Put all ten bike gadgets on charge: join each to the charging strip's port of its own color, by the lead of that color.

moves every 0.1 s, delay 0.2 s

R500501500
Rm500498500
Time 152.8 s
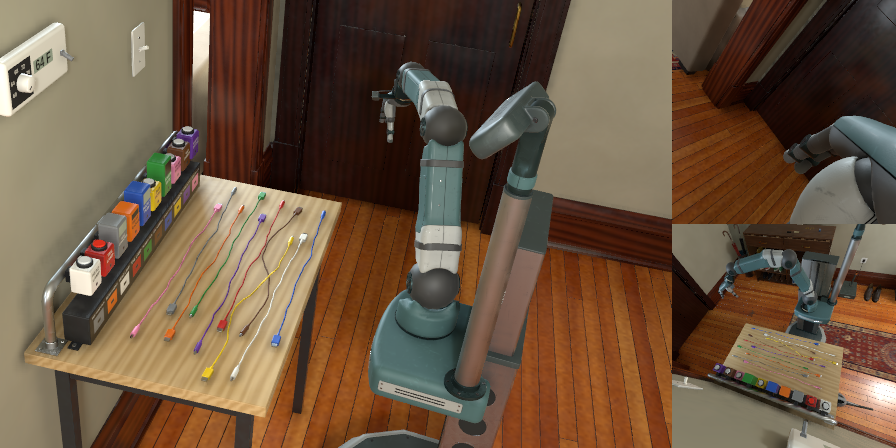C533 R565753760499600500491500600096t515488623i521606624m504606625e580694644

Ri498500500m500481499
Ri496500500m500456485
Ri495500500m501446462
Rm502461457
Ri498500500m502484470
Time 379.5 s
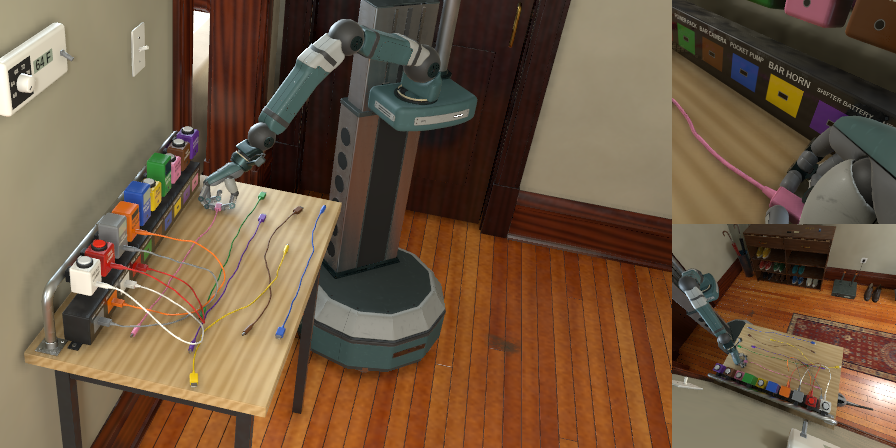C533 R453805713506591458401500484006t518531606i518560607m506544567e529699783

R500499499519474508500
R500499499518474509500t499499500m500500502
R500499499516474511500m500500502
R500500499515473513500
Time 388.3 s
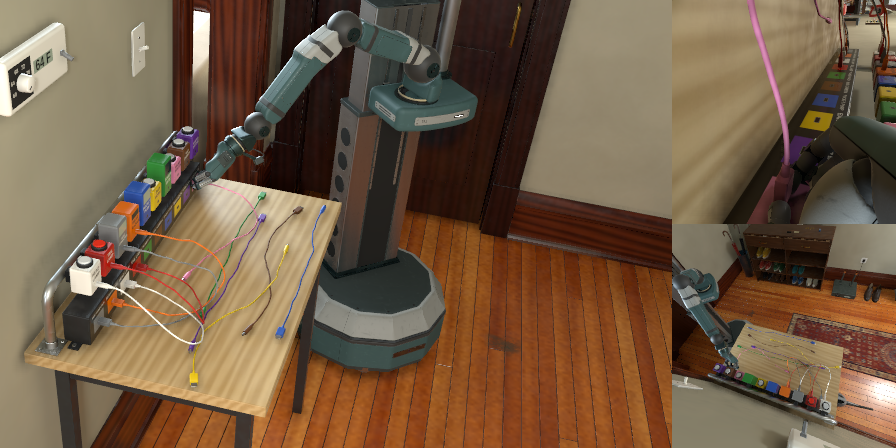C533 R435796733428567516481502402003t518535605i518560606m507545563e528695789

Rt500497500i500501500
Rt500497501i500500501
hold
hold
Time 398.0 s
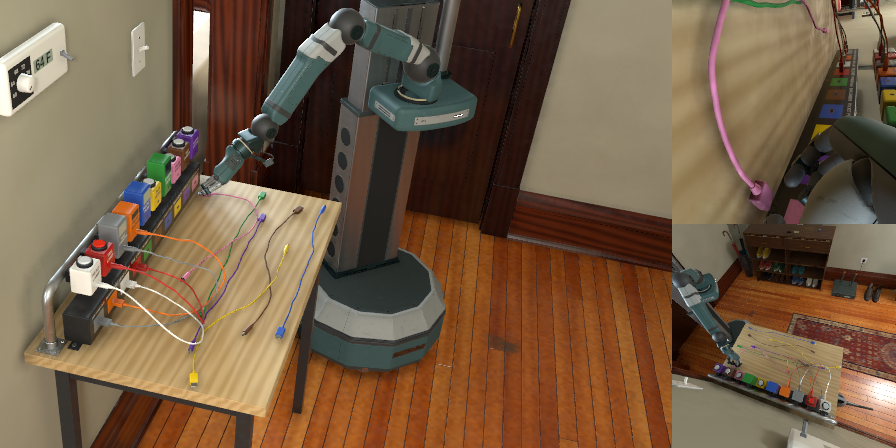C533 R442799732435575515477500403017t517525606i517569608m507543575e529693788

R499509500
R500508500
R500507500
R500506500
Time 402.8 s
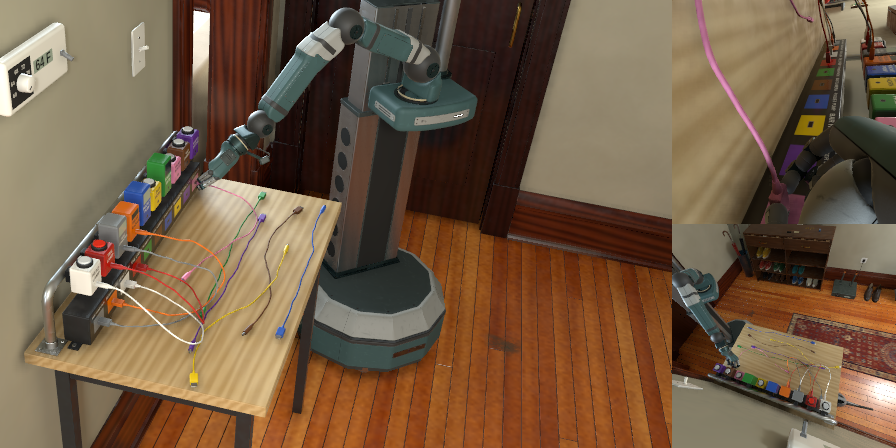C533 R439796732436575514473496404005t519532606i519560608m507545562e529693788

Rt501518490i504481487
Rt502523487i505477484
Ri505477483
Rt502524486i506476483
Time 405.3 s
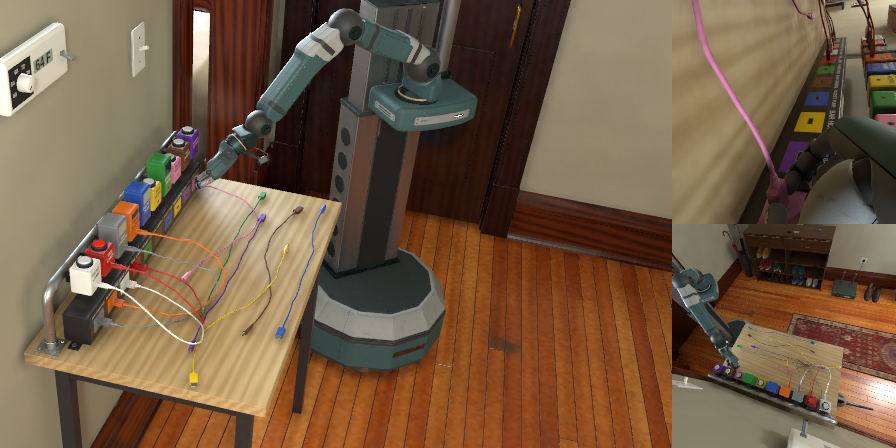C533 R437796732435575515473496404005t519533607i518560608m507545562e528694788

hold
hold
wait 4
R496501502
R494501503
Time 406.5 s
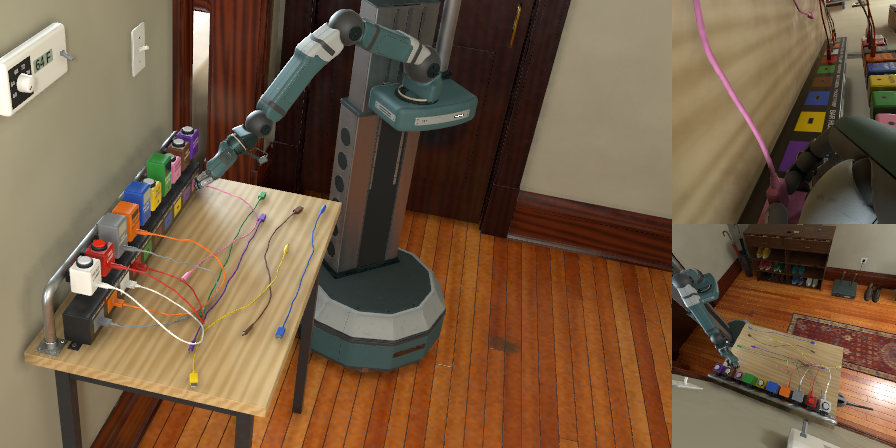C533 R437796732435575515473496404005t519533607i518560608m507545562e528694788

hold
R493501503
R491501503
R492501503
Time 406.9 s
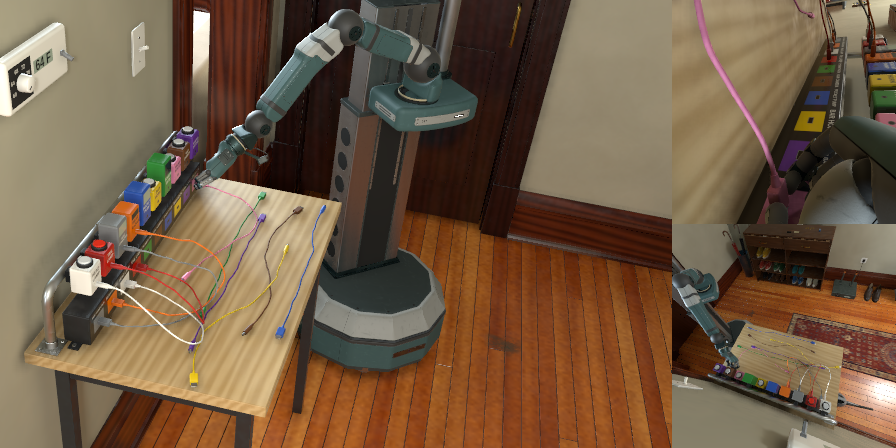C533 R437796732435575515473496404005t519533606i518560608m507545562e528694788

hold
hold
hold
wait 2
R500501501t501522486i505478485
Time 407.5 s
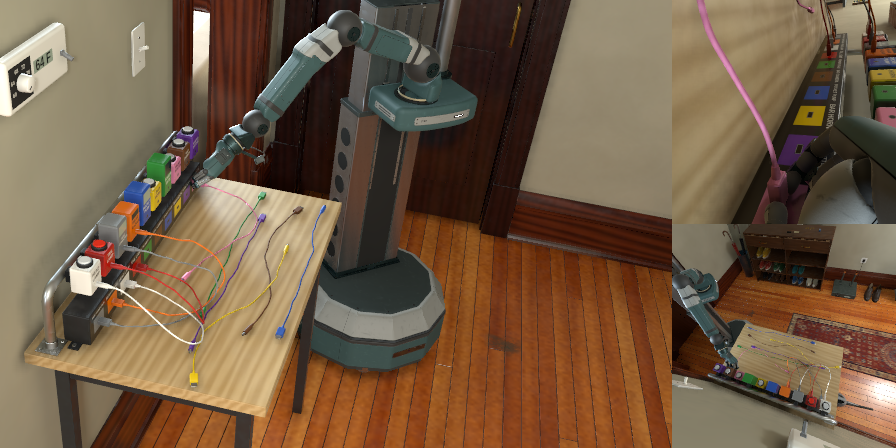C533 R435796732435575515473496404004t520533607i518560608m507545562e528695789

R504501500t500519489i504480488
R508501500t500516490i504482489
R512502500500499499500t500515491i503484490
R515504503501499498500t502513492i503485490
R513507506501500498500t501511494i502487492
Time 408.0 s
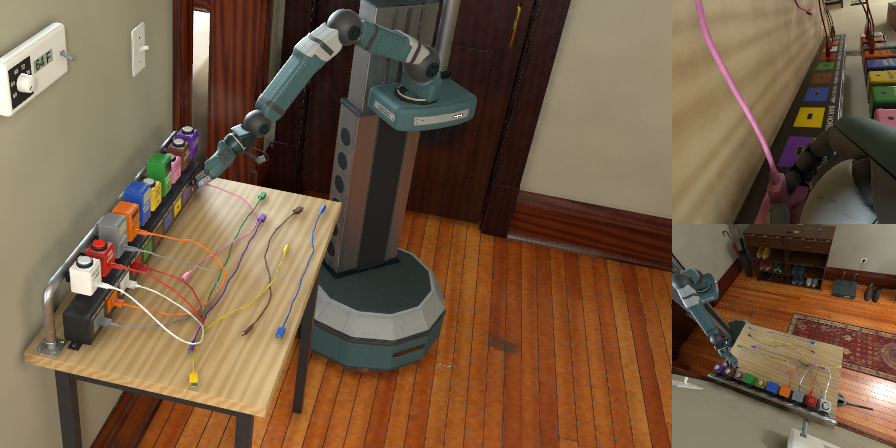C533 R437796732435575515473496404004t518533606i518560609m507545562e528694789

R510509510501500498500t501506497i500491495
R509510511502501498500t500504498i500493497
R507510509
R504510506501501499500
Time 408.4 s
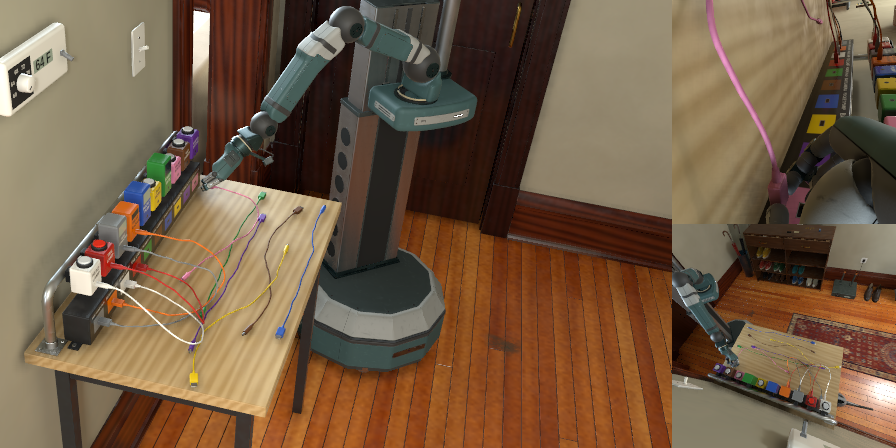C533 R441799735437576516473498404005t518533606i518560608m507545562e529692789

R501509504
R500507502
R500504501i501494497
hold
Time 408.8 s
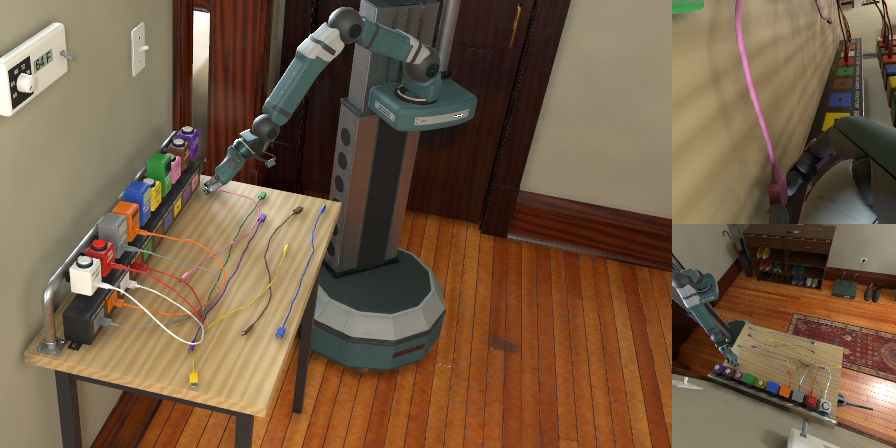C533 R443803738438577517473499404005t518533607i518560609m507545562e529693789

Rt501505498
hold
Rt501503498i501495498
Rt500501499i500498499
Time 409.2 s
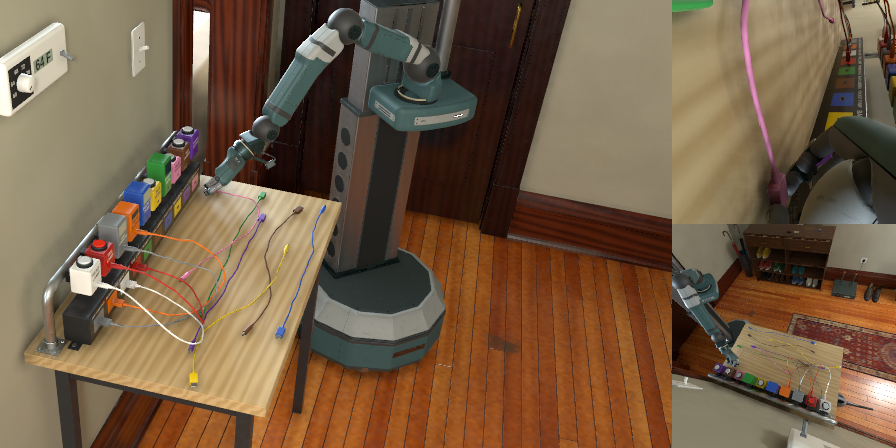C533 R443804738438577517473499404005t518532607i518560608m507545562e528694789

Rt500499500i500501500
R500500500500500500500t500496501i500503500
Rt499494501i499505500
Rt499492501i499508499m500499505
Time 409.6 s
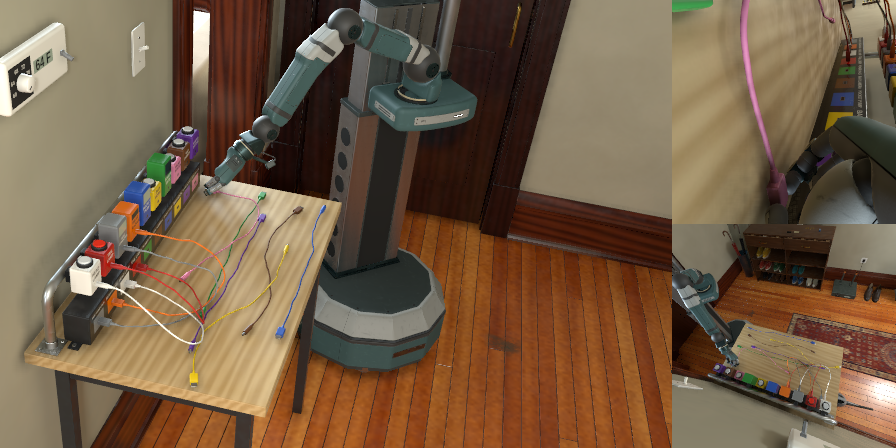C533 R443804738438577517473499404006t518532607i518561609m507545562e528694789

Rt499493500i499506499m500498507
Rt499495499i500502499m500499508
Rt500500499m500500506
Rt500503499m500500505
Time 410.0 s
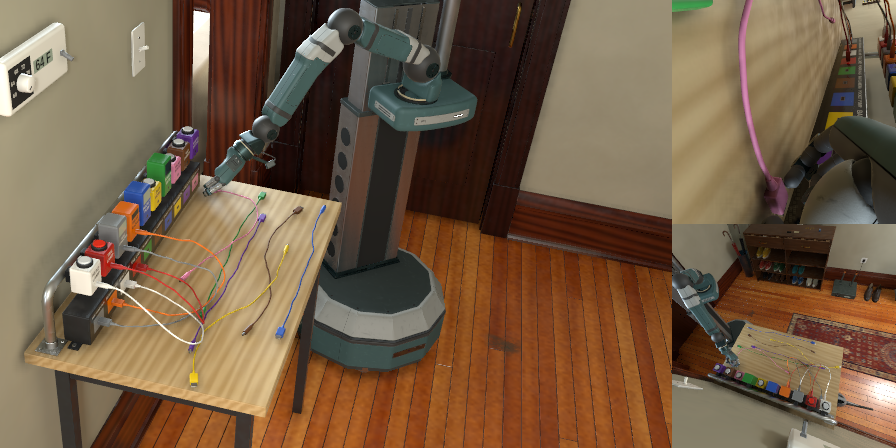C533 R443804738438577517473500404018t517523607i517569608m507543568e528694789

hold
Rt500502500
hold
Rt500501500
R501500500
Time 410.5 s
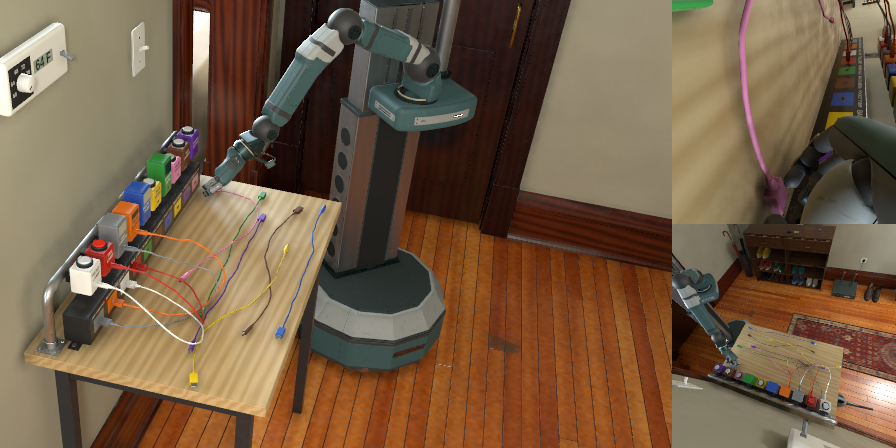C533 R443804738438577517473499404015t517525606i517568607m507543574e528694789

R504500499500500499500
R508499498
R512499497499500498500
R514500497
R513501497500499498500
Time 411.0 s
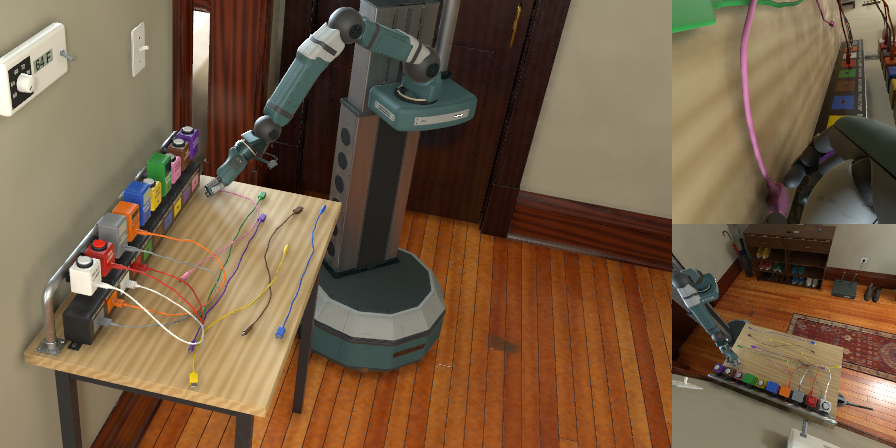C533 R446804737439577517473500404015t517526606i517568607m507543574e529693789

R510500497
R506500498
hold
hold
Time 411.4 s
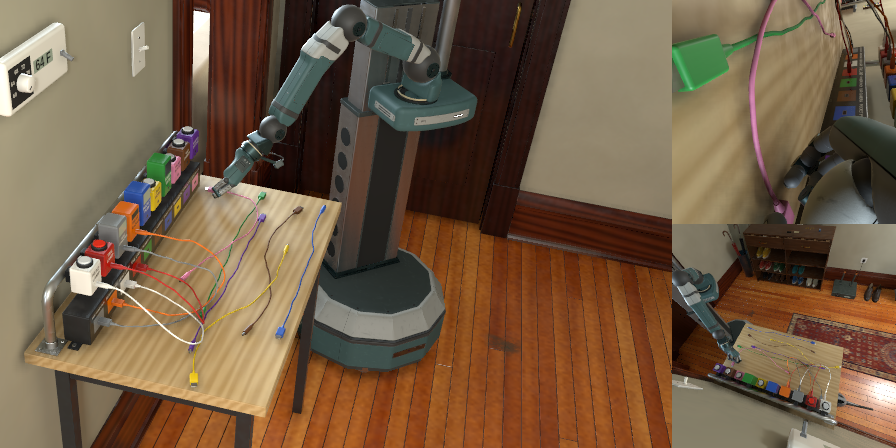C533 R450804736441579516474500404015t517526606i517568607m507543574e531691788

hold
R499501501500500501500t501504500i501495500
R498501502500500502500
R498501503500499502500t500504500i500495500
R498501503501499502500i500495500
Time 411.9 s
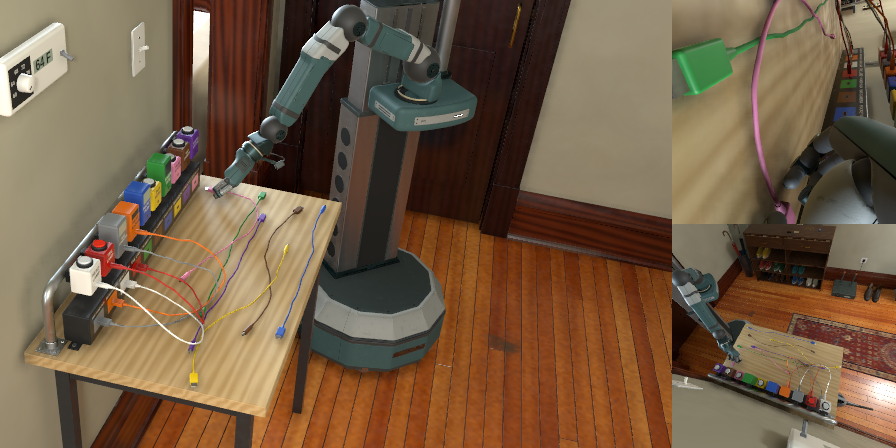C533 R450804736440578516474500403012t517528606i518565607m507543574e531691788

Rt500502500
R499501501t500502500i500496500
Rt500503500i500496500
Rt500503500i500496500
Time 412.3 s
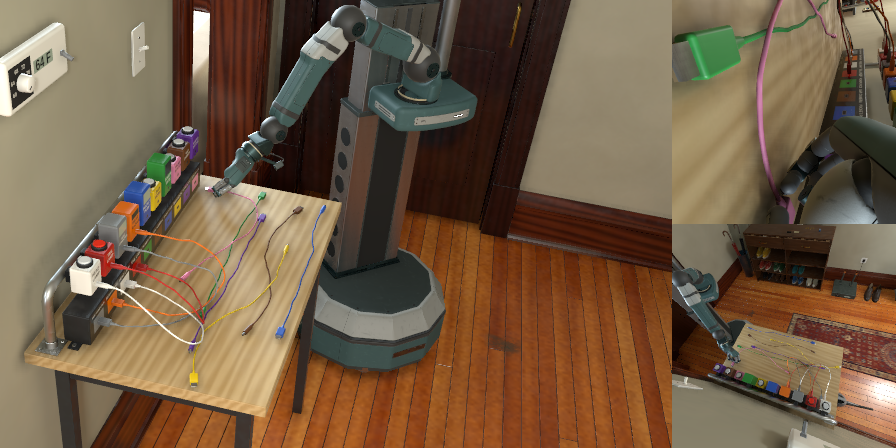C533 R450804737438577516475500403005t517531606i518560607m507543574e530691788

Rt500503500i500496500
Rt500499500i500500501
Rt501503498i501497498m500500499
Rt501508496i501492496m500500497
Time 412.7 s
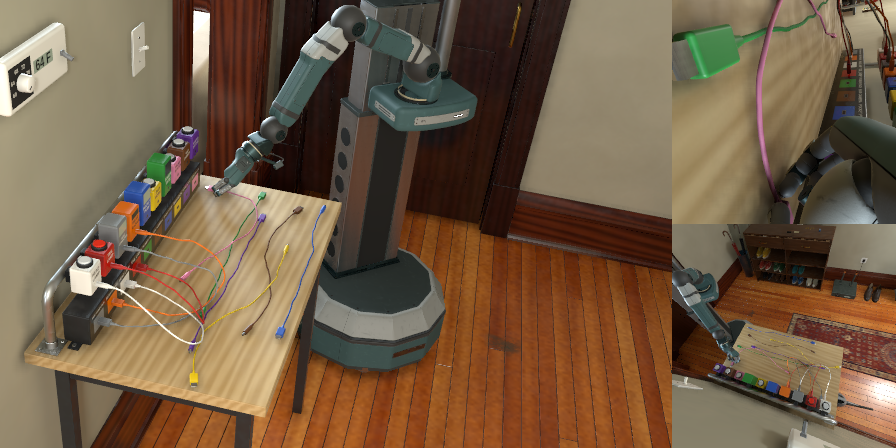C533 R450804737438577516475500403001t517534607i518557608m507543574e530691788

Rt502510495i502490495m500500497
Rt501507497i501493497m500500497
Rt501508496m500500497
Ri501492496m500500497
Rt501510495i502491495m500500497
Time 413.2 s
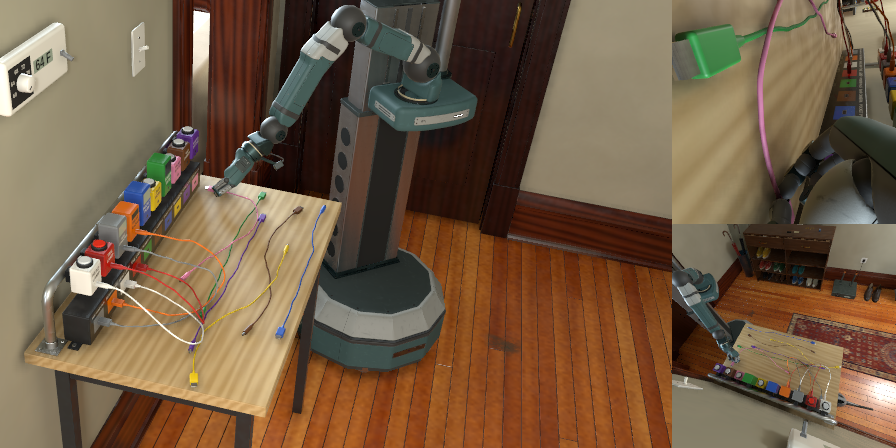C533 R450804737438577516475500403000t518536605i519555607m507543571e530691788

Rm500500497
hold
Ri501491496m500500497
hold
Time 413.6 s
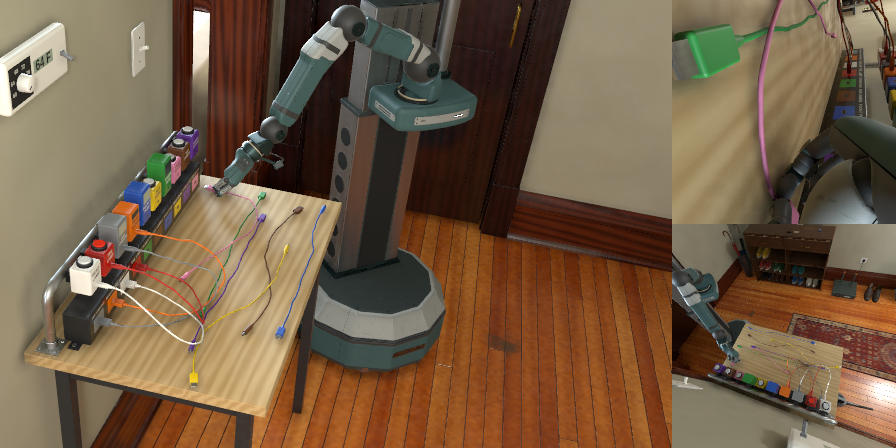C533 R450804737438577516475500403000t517537606i520553606m507543566e530691788

R500498500
R500496499t501507497i499495498m500501499
R498492496t501508497i499494498
R495488492499500499500i500493497m500501499
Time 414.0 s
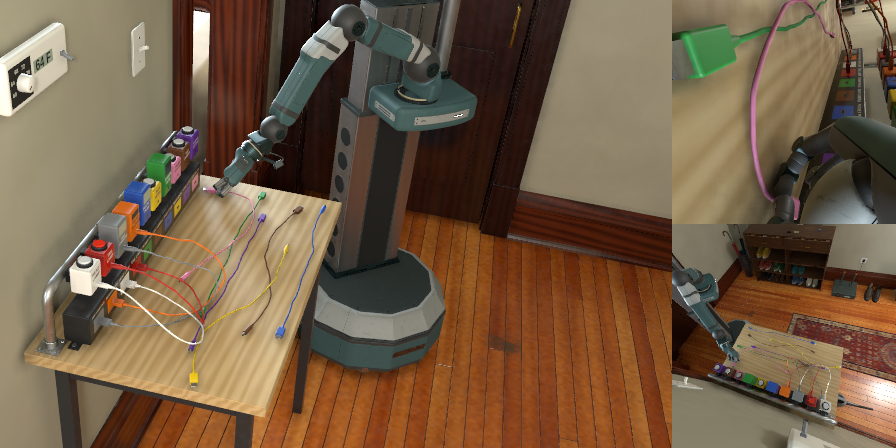C533 R450803737438577516475500403000t517540604i522550605m507543564e530691789

R494488488t502509496i501492496
R494488487499500499500t503510495
R495491490500500499500i502491495
R498496495500500499500t503511495
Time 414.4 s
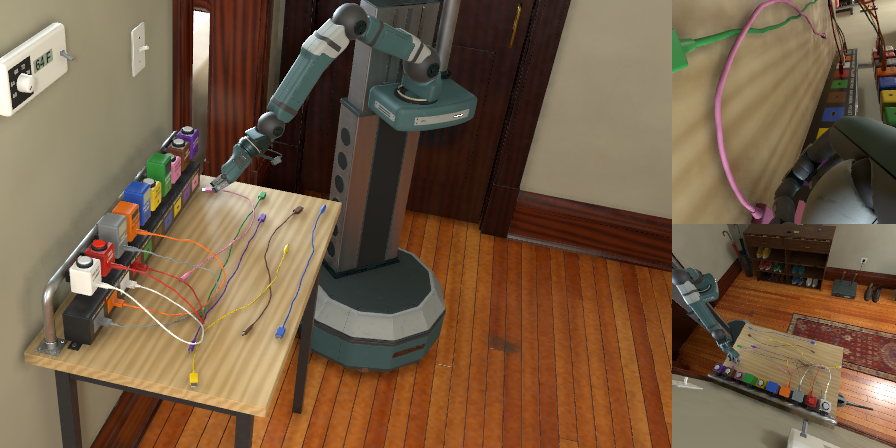C533 R448799734439578515475499403000t516540605i520550607m507545563e531690788

Rt502508496i501494496m500501498
Rt502503499i501498499m500501497
Rt501501499i500500499m500500499
R504498499500500499500t501498500i500504500m500499503
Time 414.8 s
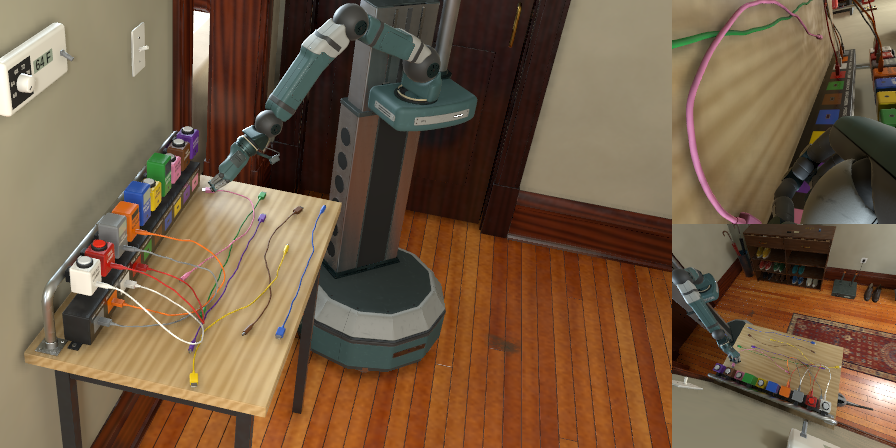C533 R447798732440578515475499403000t516540606i520550607m507545562e532690788

R509495496500500498500t500491501i498512501m499498508
R517491493499500497500t500485500i498518501
R523487490499499496500t500486501i498515500m500498508
R527486489499499495500m500500506
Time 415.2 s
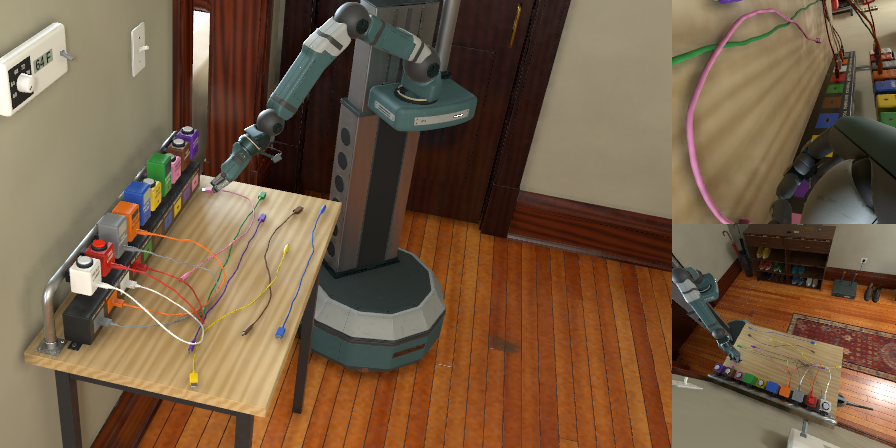C533 R449796731441580515475500403002t517535607i519559608m506544566e532689788

R527487490499500495500t500497500m500501505
R523489491499500496500
R517491493499500497500t500501499i500499500
R510495495500500498500
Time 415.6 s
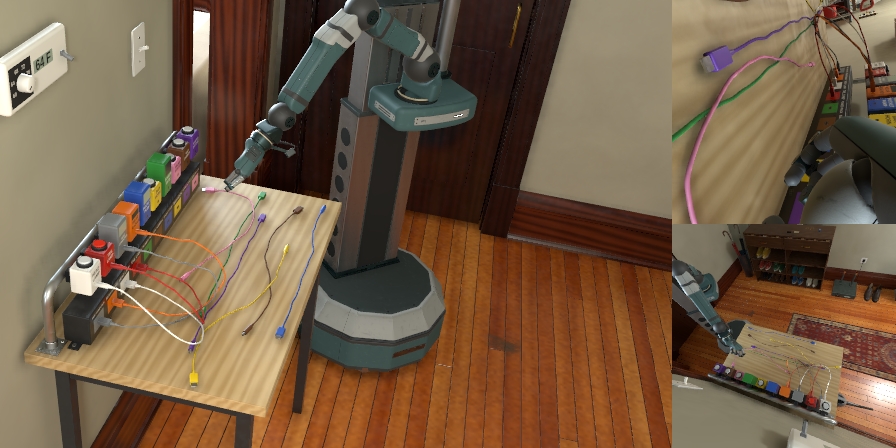C533 R460791727446583513476500403018t517524607i517570608m506543574e538682788

hold
hold
hold
hold
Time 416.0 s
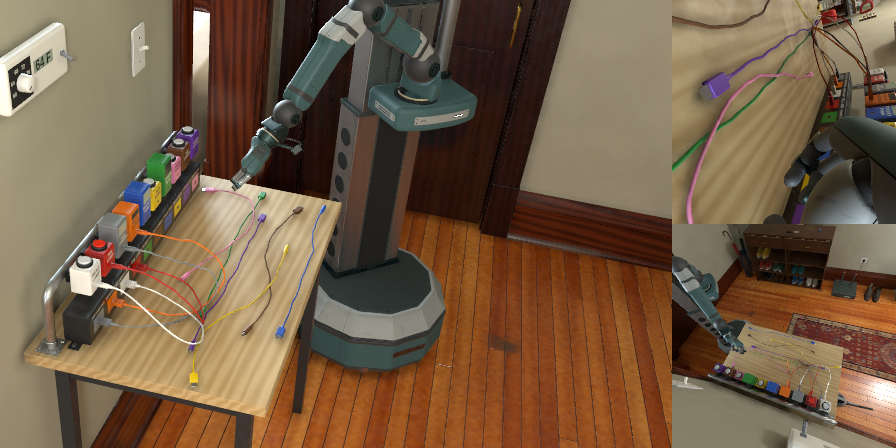C533 R464789725448585513476500403017t517524606i517569608m506544574e541679788

B492500500
B478500500
R499500502 B464500500
B458500501
B464500501
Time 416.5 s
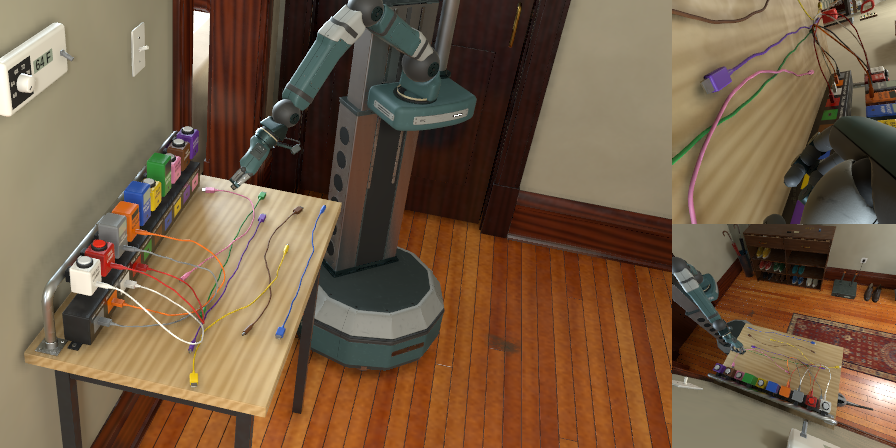C533 R462790728448585513476500403017t517524606i517569608m506544574e539679791

B479500501
hold
hold
hold
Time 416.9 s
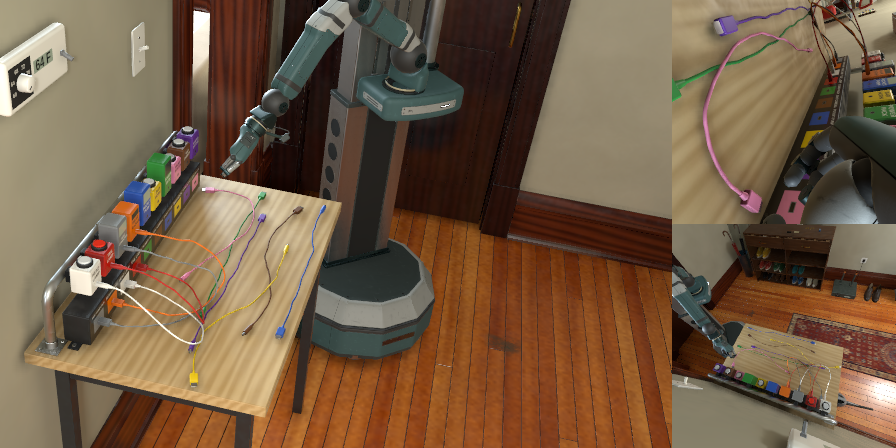C533 R455789741448585512476500403017t517524606i517569608m506544574e532679803

hold
hold
hold
R495503498
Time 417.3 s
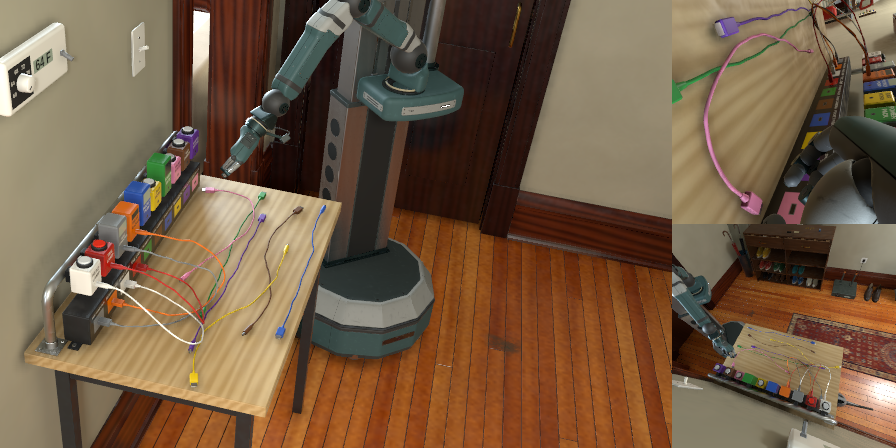C533 R455790741448585513476500403017t517524606i517569608m506544574e532679803

R489507497500500501500
R480514494501500502500
R475519492
R480523494
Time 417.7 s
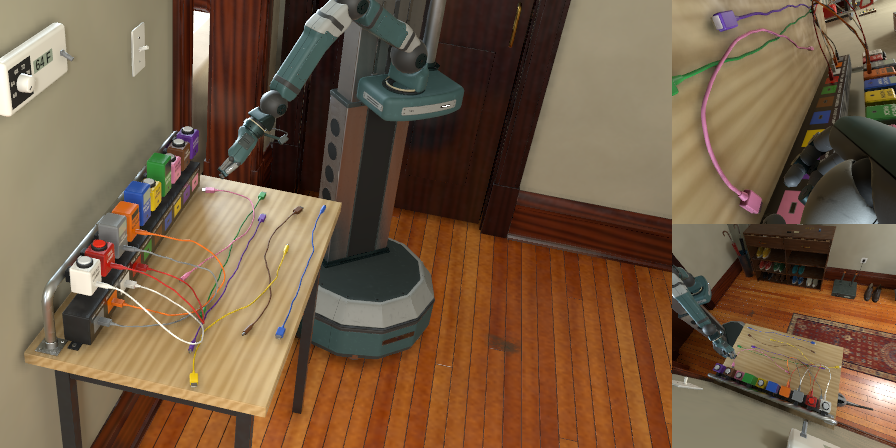C533 R453791740448584513476500403017t517524606i517569608m506544574e531681802

R488524496500500501500
R495519498
R499514499
R501509500
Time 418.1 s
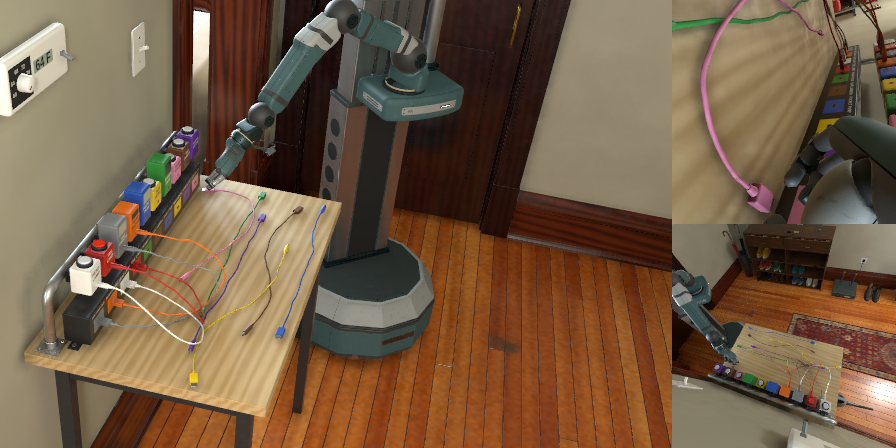C533 R445800737447584514476501403017t517524606i517569608m506544574e525691799

R501507500
hold
hold
Ri499501500
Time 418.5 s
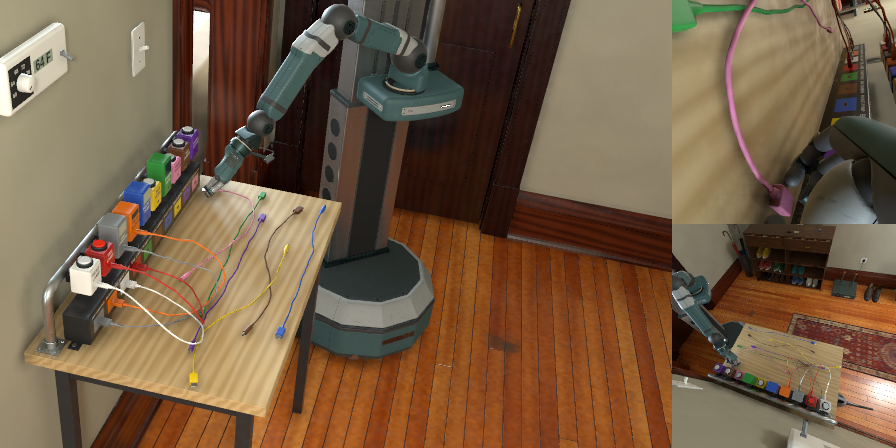C533 R445804737446583514476500403017t517524606i517569608m506544574e524694798

hold
Rt500504500i500496500
hold
Rt500504500i500496500
Ri500496500
Rt500502500
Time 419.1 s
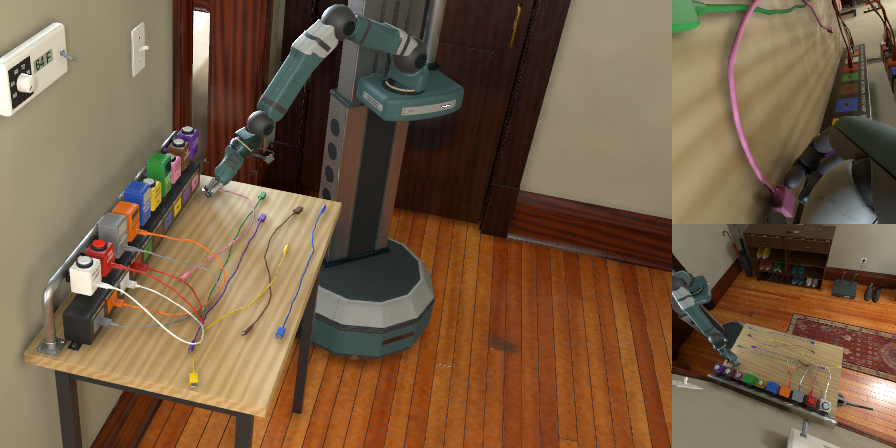C533 R445804737446583513476500403013t517527606i517567607m506544574e524695798

Rt500502500
Rt500499500i500499500
Rt501505497i501493497m500500498
Rt502512494i503487494m500500497
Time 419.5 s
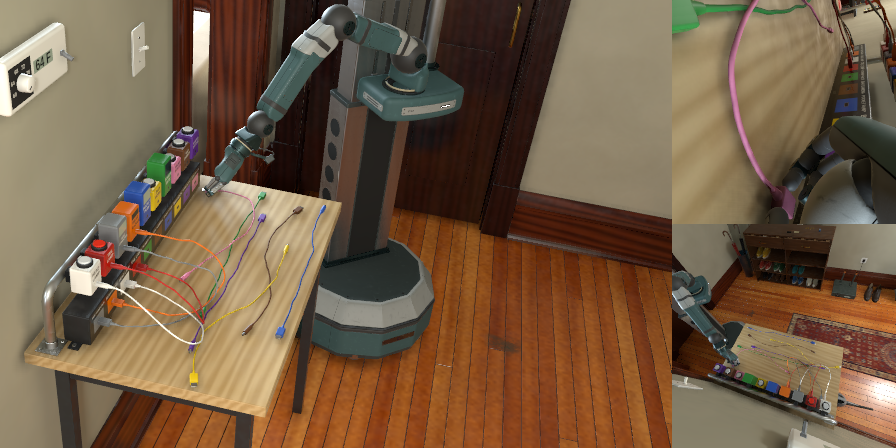C533 R445804737446583513476500403009t517530606i518564607m506544574e524695798

Rt501511495i502489495m500500497
Rt501506498i501493497m500500497
Rt500503499i500495498m500500497
R500500500500499501500t500501500i500498500m500500497
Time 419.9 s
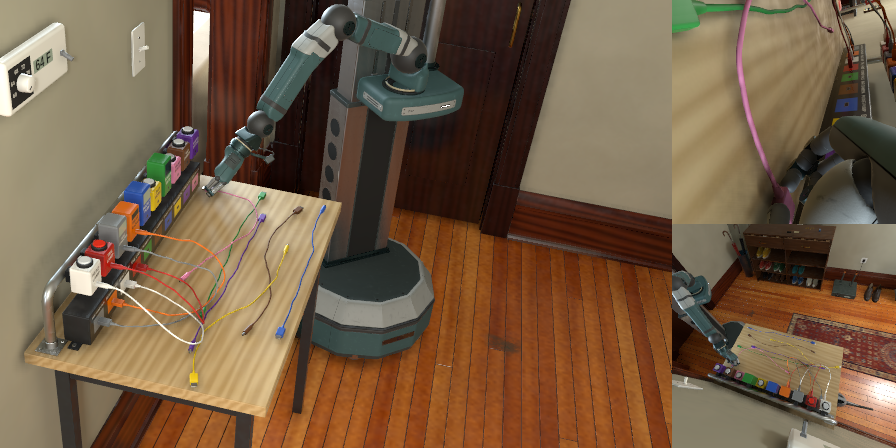C533 R445804737446583513476500403005t518532605i519561607m506544571e524695798

R505500499500498502500t499500500m500500497
R511501498501496504500t499499501i500499500m500500497
R516501497502493507500t499499500m500500499
R517501496502492509500t500501500i501497499
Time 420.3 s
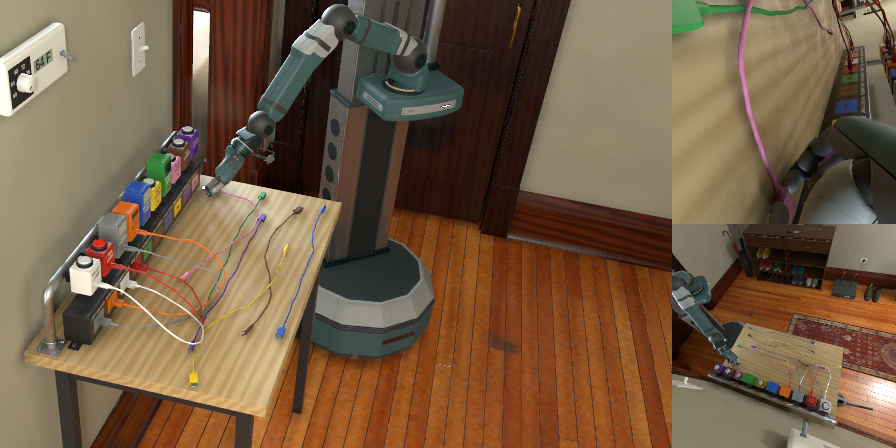C533 R446804737445582513477500403005t518533606i518561607m506544568e524694798

R511502497502493509500m500500501
R504502499502495507500t500501500i500498500m500500502
R501502500501497504500m500500502
Ri500499500m500500502
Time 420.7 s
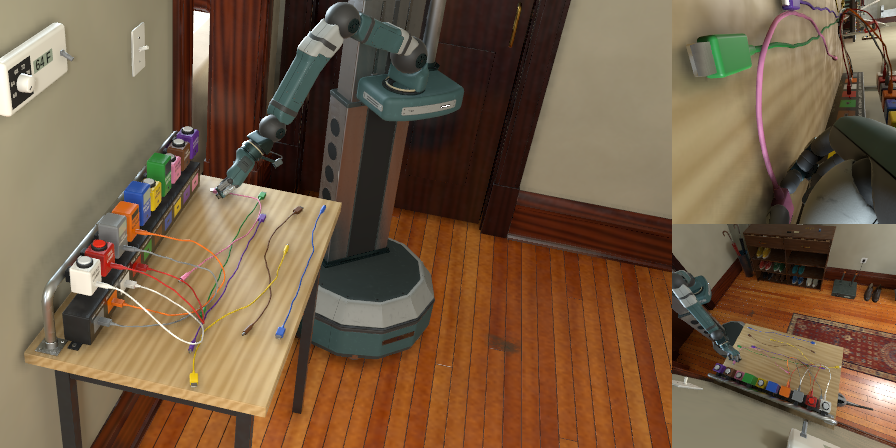C533 R451804736435576508487500401006t517532606i518561607m506544567e526692796

Rm500500502
Rt501500500m500500502
Ri500498499m500500502
Rt501504498i501495497
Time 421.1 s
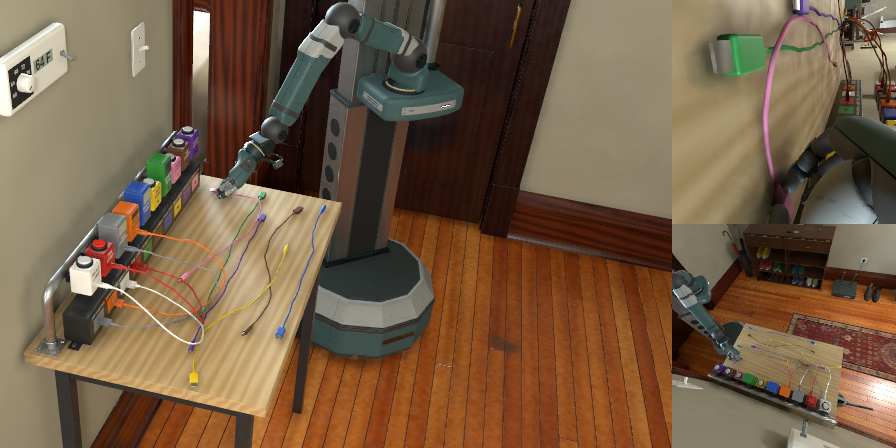C533 R451804736432573507489500401005t517532606i518561608m506544569e526692796

Rt501508497i502492496m500500498
Rt501510496i502490495m500500497
R500501500t501510496m500500497
R499497500i501489495m500500497
